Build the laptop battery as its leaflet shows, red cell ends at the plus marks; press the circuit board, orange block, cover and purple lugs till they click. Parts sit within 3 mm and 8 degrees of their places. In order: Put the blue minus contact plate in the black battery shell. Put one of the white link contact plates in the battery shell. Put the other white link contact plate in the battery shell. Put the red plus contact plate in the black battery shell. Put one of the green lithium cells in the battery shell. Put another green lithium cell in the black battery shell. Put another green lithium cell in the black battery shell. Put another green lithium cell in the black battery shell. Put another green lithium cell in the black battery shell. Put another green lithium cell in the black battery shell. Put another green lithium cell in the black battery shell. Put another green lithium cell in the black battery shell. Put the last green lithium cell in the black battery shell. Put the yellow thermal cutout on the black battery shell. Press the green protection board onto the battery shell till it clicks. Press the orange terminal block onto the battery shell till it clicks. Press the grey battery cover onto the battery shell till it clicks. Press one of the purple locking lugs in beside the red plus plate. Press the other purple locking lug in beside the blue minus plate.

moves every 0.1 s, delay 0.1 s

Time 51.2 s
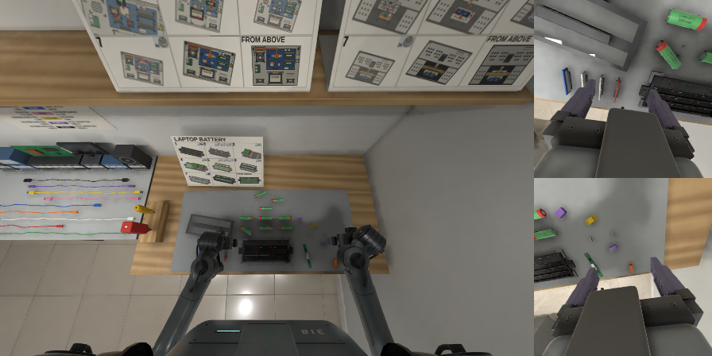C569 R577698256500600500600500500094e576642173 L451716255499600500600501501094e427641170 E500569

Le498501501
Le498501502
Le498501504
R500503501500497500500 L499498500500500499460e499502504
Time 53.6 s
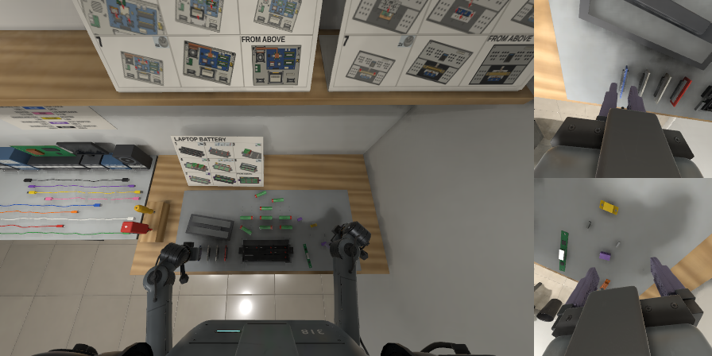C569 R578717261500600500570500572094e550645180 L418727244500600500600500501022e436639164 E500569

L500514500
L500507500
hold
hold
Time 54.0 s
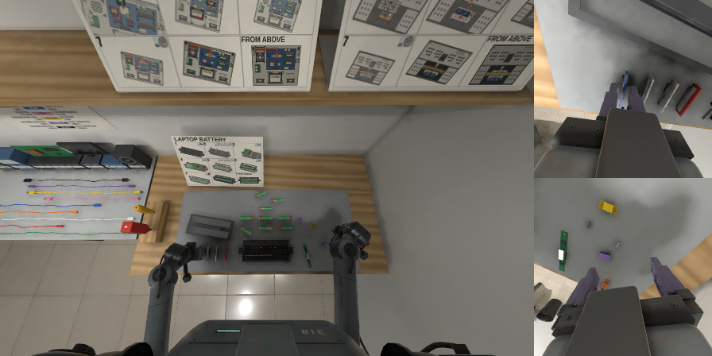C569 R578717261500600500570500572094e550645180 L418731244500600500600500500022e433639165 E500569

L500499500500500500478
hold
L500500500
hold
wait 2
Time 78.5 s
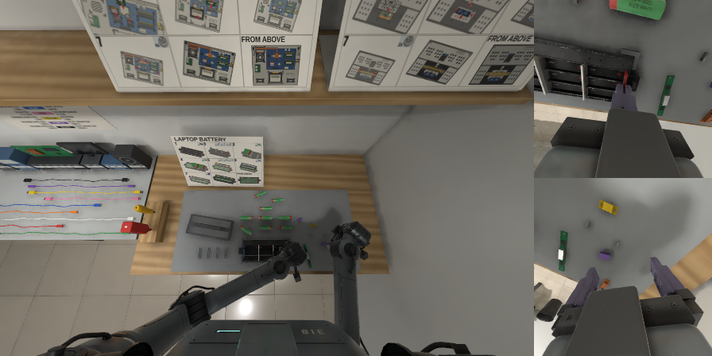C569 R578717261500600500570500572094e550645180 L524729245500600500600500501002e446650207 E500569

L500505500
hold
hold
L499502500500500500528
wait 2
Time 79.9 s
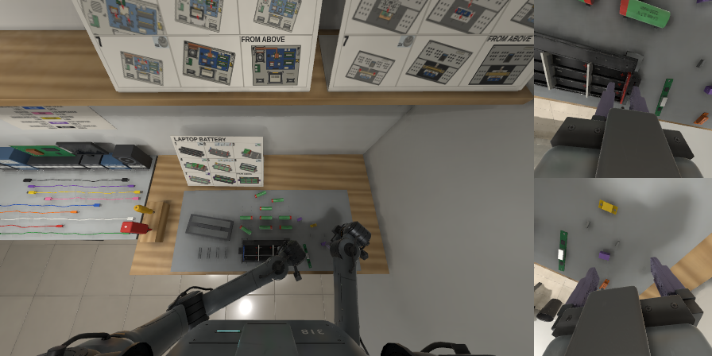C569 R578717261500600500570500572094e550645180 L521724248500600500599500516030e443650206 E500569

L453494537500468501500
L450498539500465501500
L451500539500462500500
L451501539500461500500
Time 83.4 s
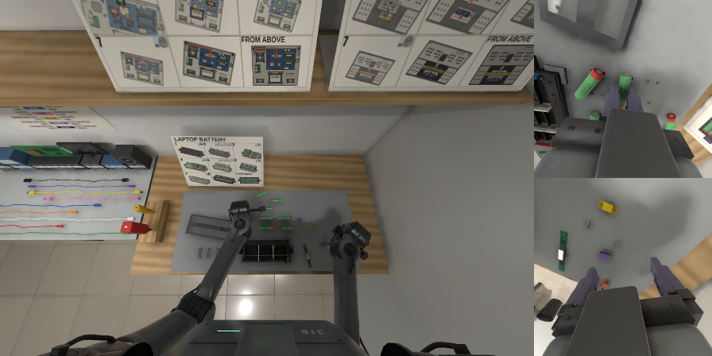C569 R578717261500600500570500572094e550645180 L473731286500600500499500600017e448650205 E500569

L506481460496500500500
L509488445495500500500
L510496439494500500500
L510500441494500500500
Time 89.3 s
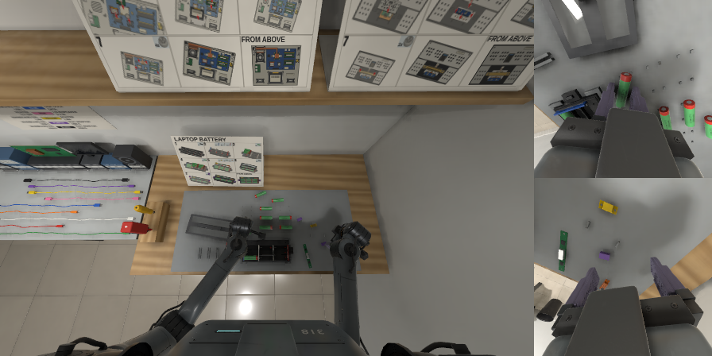C569 R578717261500600500570500572094e550645180 L473732271496600502552500585028e435650194 E500569

hold
hold
L500496500500504500500
L500488500501513499500
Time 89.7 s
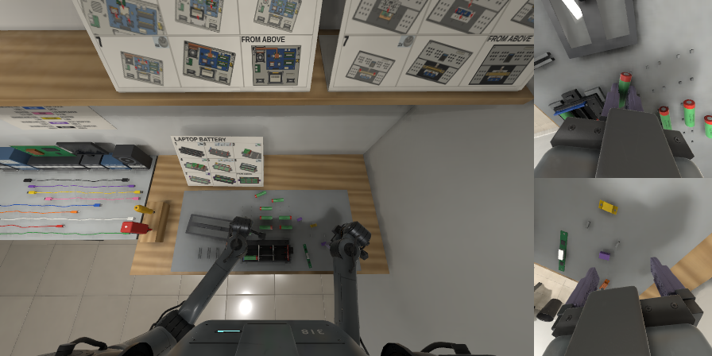C569 R578717261500600500570500572094e550645180 L473732271496600502553500585017e435650194 E500569

L501483497502524498500
L503483493502535497500
L505487488501544496500
L507490485501548495500
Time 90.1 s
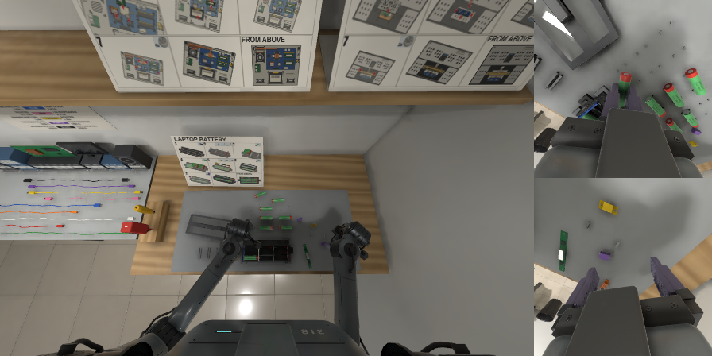C569 R578717261500600500570500572094e550645180 L474725269501600506584496555017e430649190 E500569

L507494482500550495500
L507496481499553495500
L507498481498554495500
L507499479497555495500
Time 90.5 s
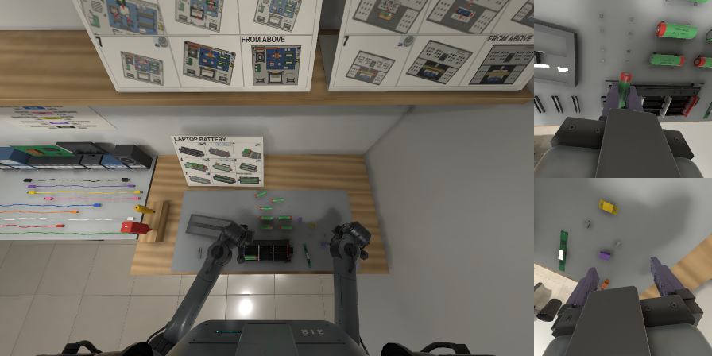C569 R578717261500600500570500572094e550645180 L477722260512599498594488469017e434647181 E500569

L506500478496554496500
L506501478495552497500
L505502479495549498500
L504502480495546499500
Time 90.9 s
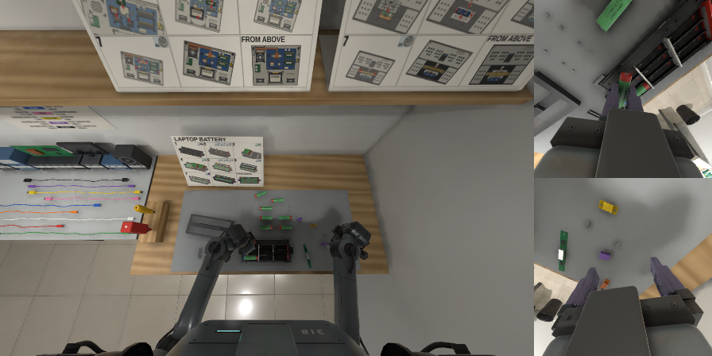C569 R578717261500600500570500572094e550645180 L479722251511598484551481416017e440647182 E500569

L502504484496539500500
L502507490497528500500
L501507495498516500500
L500504497499506500500
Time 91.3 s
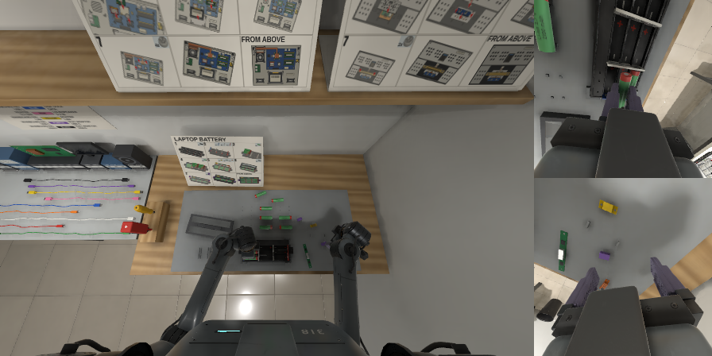C569 R578717261500600500570500572094e550645180 L480725245500597476503476403017e441648187 E500569

hold
L500500500
hold
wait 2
L500503500
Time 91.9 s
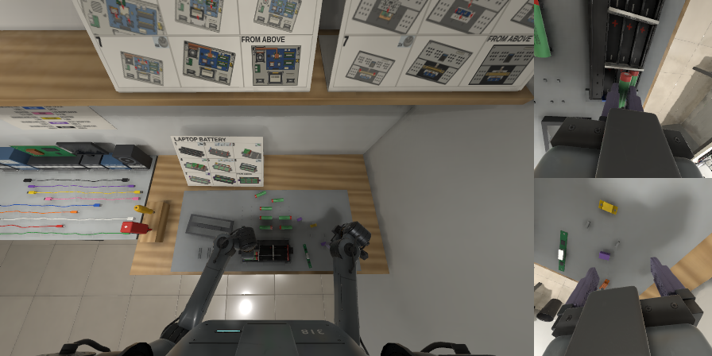C569 R578717261500600500570500572094e550645180 L480725245500597476500476403017e441648188 E500569

L501506500
L501508500
L501509500
L500509500
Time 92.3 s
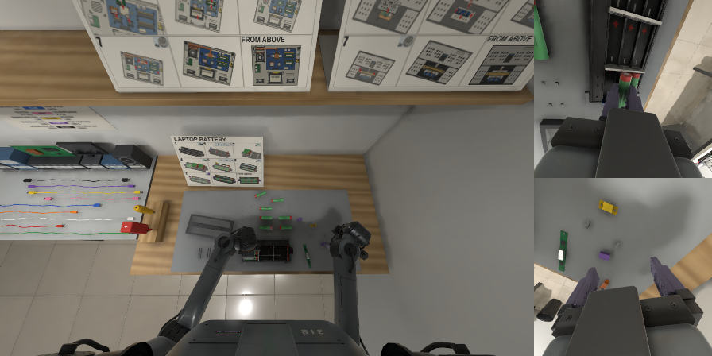C569 R578717261500600500570500572094e550645180 L481728245500597476500476403017e439649189 E500569

L500506500
hold
hold
hold
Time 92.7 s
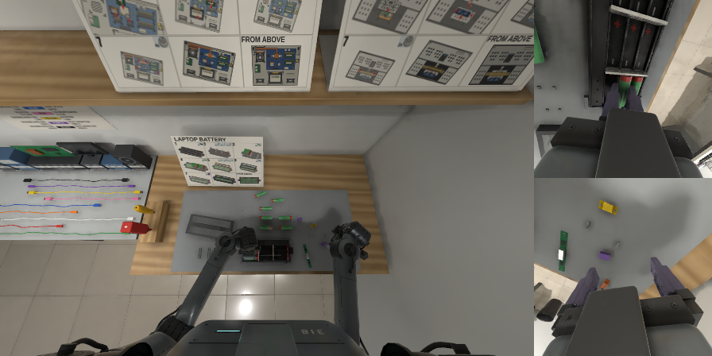C569 R578717261500600500570500572094e550645180 L481730245500597476500476403017e437649191 E500569

hold
L500501500500500500510
L500501500500500500505
hold
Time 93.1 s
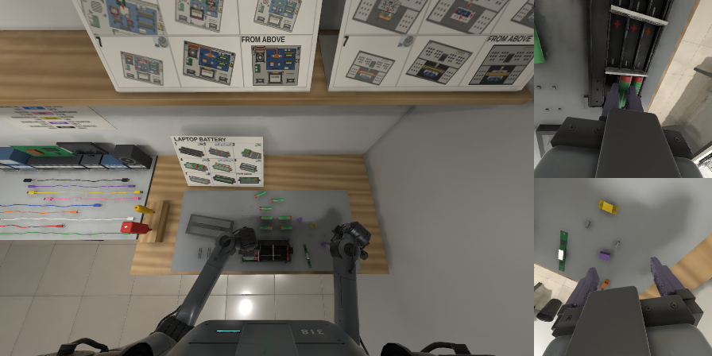C569 R578717261500600500570500572094e550645180 L481730245500597476500476403017e437649191 E500569

hold
hold
hold
L501495500501500500500
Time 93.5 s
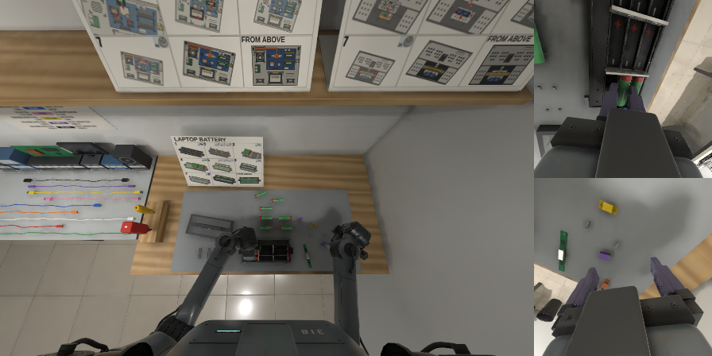C569 R578717261500600500570500572094e550645180 L481730245500597476500476403022e437649191 E500569

L502485503502500500500
L508480514503500500500
L519483531506500500500
L526489544508500500500
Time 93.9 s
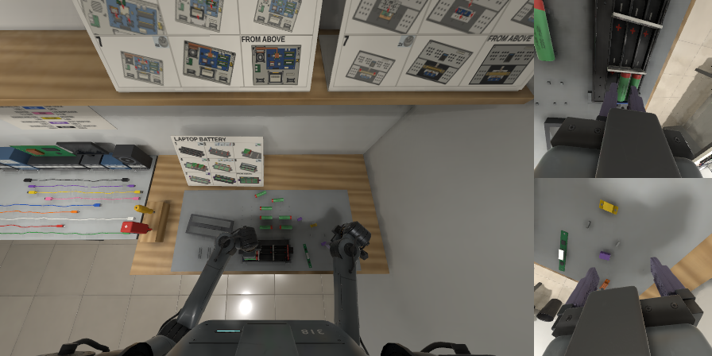C569 R578717261500600500570500572094e550645180 L484724249500598480500480402022e440649193 E500569

L526495547509500500500
L524500541509500500500
L519502534509500500500
L515503525508500499500
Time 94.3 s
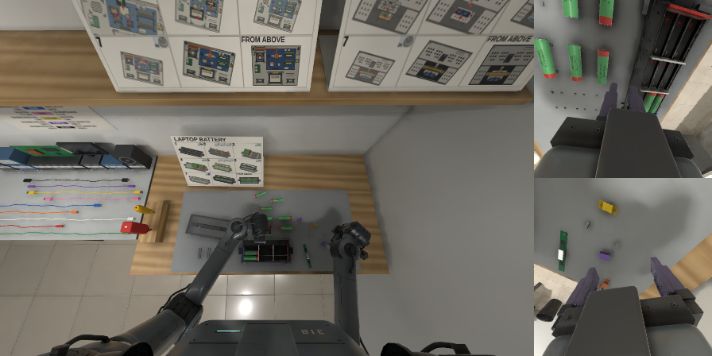C569 R578717261500600500570500572094e550645180 L495723268499600493500493400022e438651211 E500569

L509505515505500499500
L504505506503500500500
L501502502
hold
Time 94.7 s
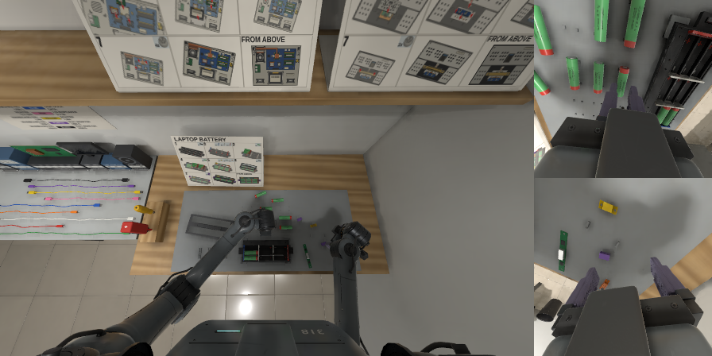C569 R578717261500600500570500572094e550645180 L498724274500600500500500400022e435650217 E500569

hold
L501510501500500499508e497498510
L501519501
L500518502500499500500
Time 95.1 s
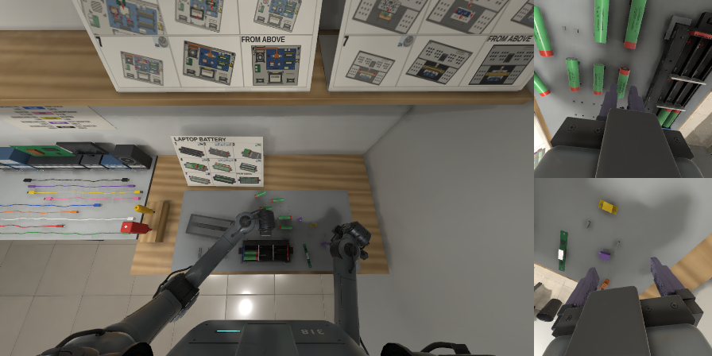C569 R578717261500600500570500572094e550645180 L498726274500600500500500400022e435650219 E500569

L500513500
L500507499
hold
hold
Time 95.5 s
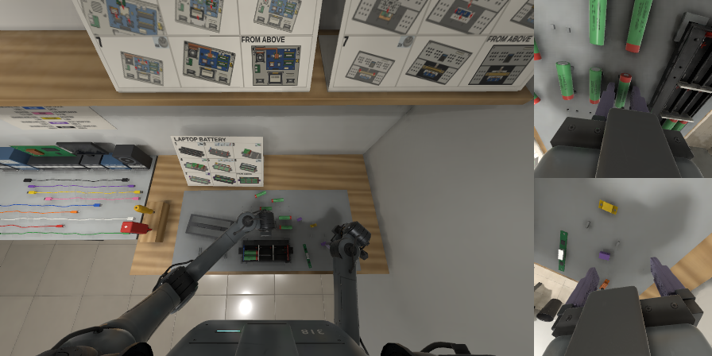C569 R578717261500600500570500572094e550645180 L498732274500600500501500400030e434649222 E500569

hold
hold
hold
L500500500500500500470
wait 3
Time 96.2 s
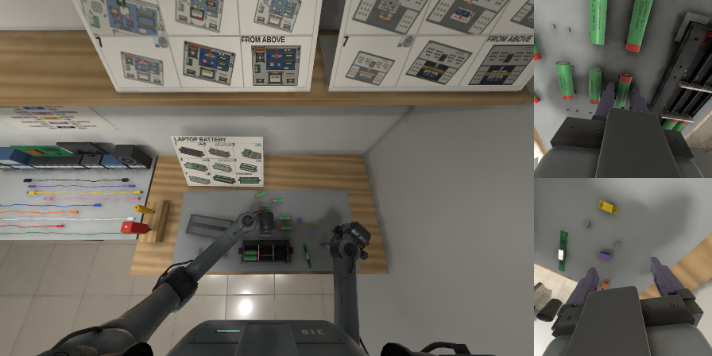C569 R578717261500600500570500572094e550645180 L498732274500600500501500400024e434649222 E500569

hold
hold
L500494499
L499484497498500500500
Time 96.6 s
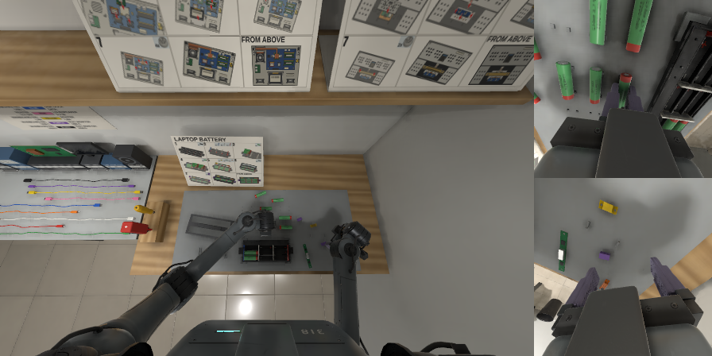C569 R578717261500600500570500572094e550645180 L498732274500600500501500400017e434649222 E500569

L492478488496500500500
L481478473494501500500
L473485463493501500500
L470495461492500501500
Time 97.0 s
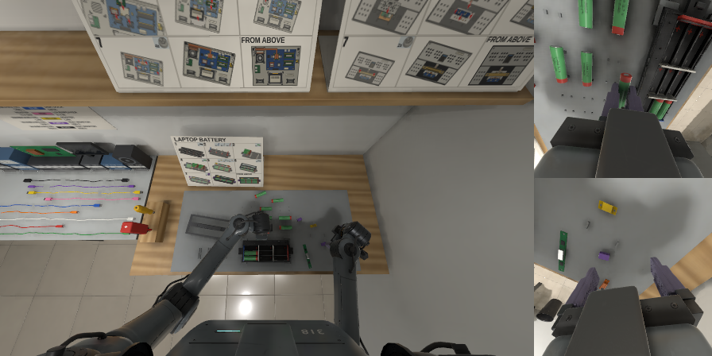C569 R578717261500600500570500572094e550646180 L493723266501600494501494400017e436651211 E500569

L473501465492500501500
L479503471492500501500
L486506479494500501500
L493508489496500500500
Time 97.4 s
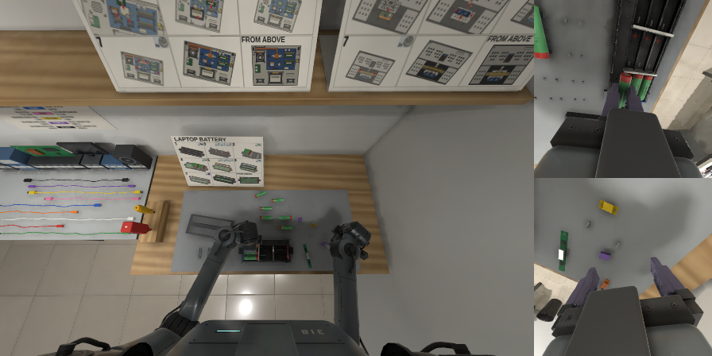C569 R578717261500600500570500572094e550645180 L482724251500598482501482402017e440649192 E500569

L496506496497501500500
L499502499
L501500500500500500500
L500500500
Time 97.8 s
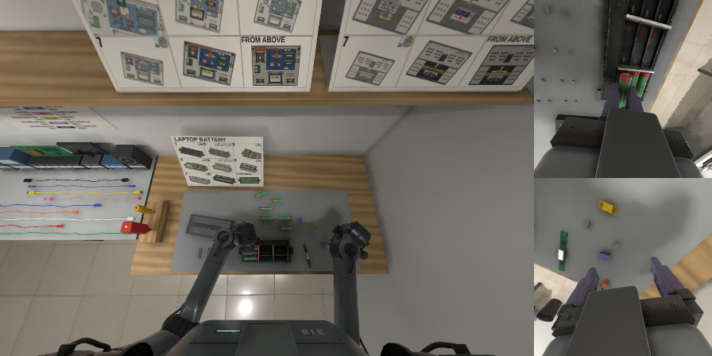C569 R578717261500600500570500572094e550645180 L481725250500598479500479402017e440649192 E500569

hold
hold
hold
L500502500
L500505500
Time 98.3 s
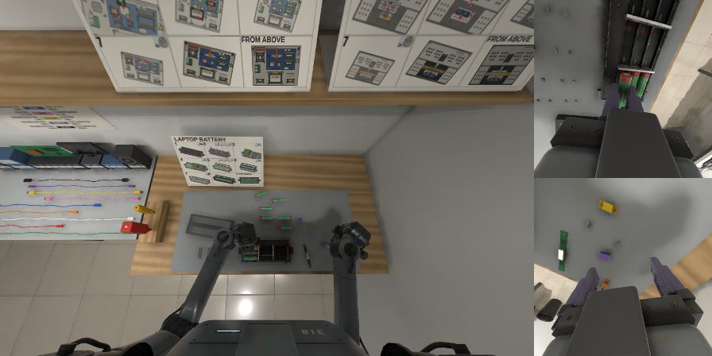C569 R578717261500600500570500572094e550645180 L481725250500598479500479402017e440649192 E500569

L500508500
L499510500
L499509500
L500506500
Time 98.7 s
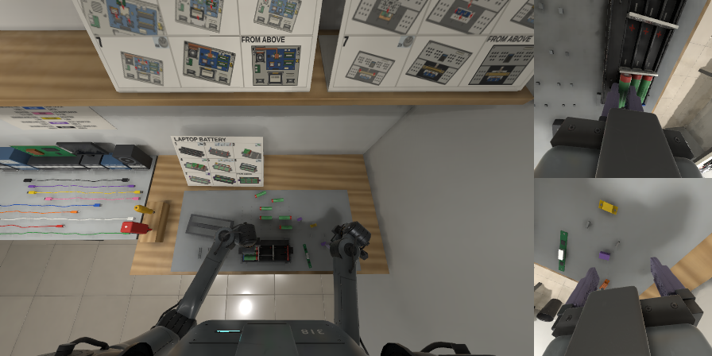C569 R578717261500600500570500572094e550645180 L481729250500598479500479402017e437650195 E500569

hold
L500501499
hold
hold
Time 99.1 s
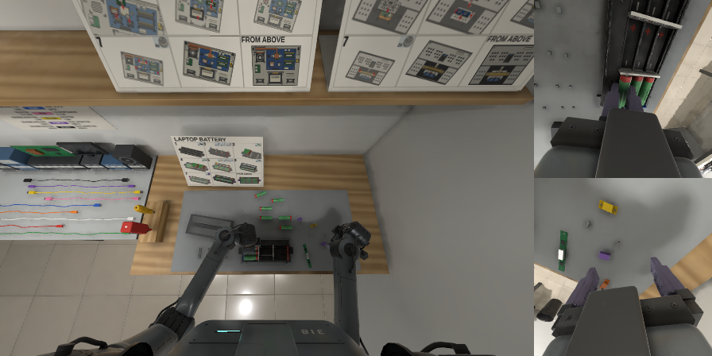C569 R578717261500600500570500572094e550645180 L481730250500598479500479402017e435650196 E500569

L500500500500500500510
L500500500500500500505
hold
hold
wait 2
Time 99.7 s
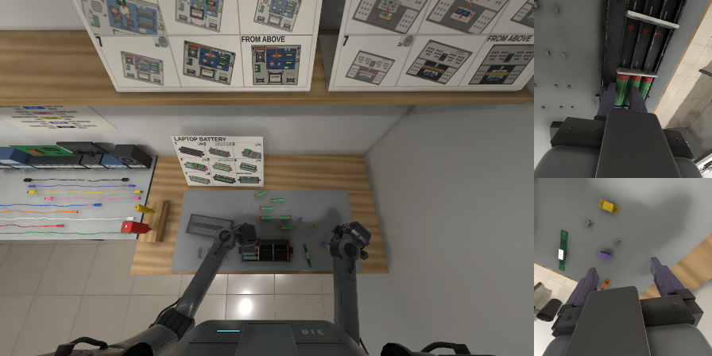C569 R578718261500600500570500572094e550645180 L481730250500598479500479402022e435650196 E500569

L500495502500499500500
L501483507501498500500
L504478522503496500500
L507484543503493500500
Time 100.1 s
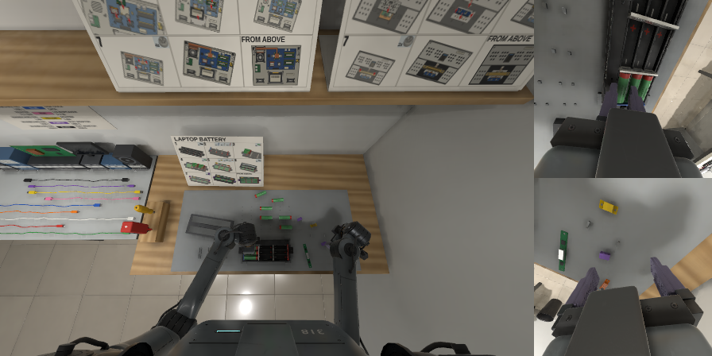C569 R578717261500600500570500572094e550645180 L481727251501598480502480402022e438650194 E500569

L509492559504491501500
L510497565505491501500
L509499564505490501500
L510500564505490501500
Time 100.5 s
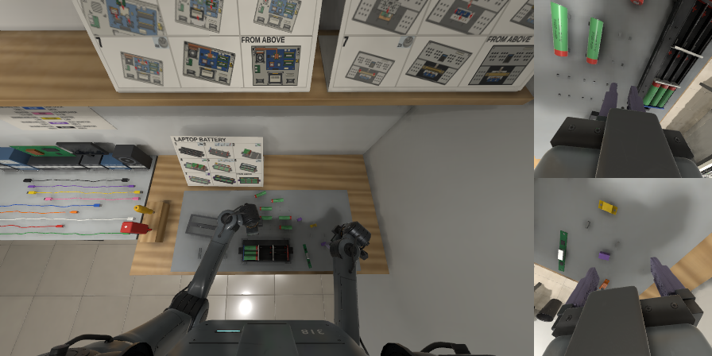C569 R578717261500600500570500572094e550645180 L485722278502599487516487402022e444650215 E500569

L510500563506490501500
L509500560506490501500
L507501552505490501500
L506501543505491501500
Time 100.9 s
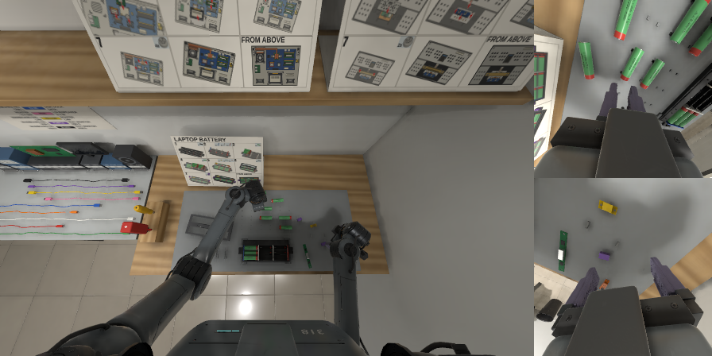C569 R578717261500600500570500572094e550645180 L488723302501600494529493404022e445646233 E500569

L504503531504493501500
L503505518503495501500
L502505508502497500500
L501503502501498500500
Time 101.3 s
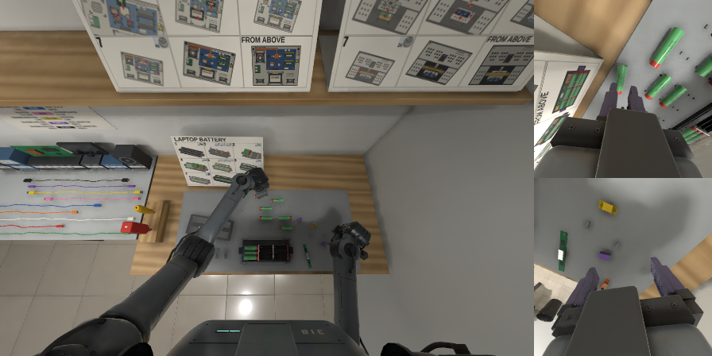C569 R578717262500600500570500572094e550645180 L490724316500600499540499408022e447641246 E500569

hold
hold
L500510501500501500508
L500519502500502500500
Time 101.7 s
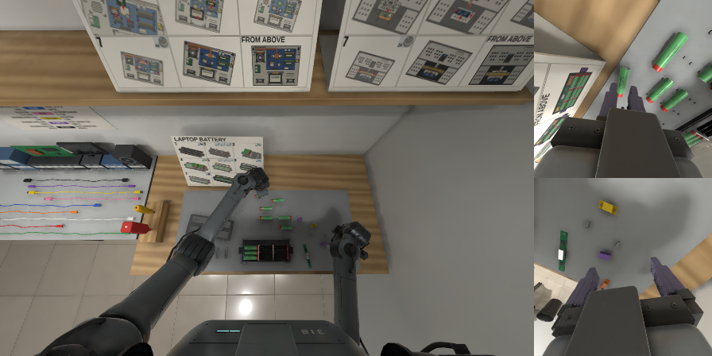C569 R578717261500600500570500572094e550645180 L491725317500600500541500409022e447640247 E500569

L500518501
L500513500
L500507499
hold
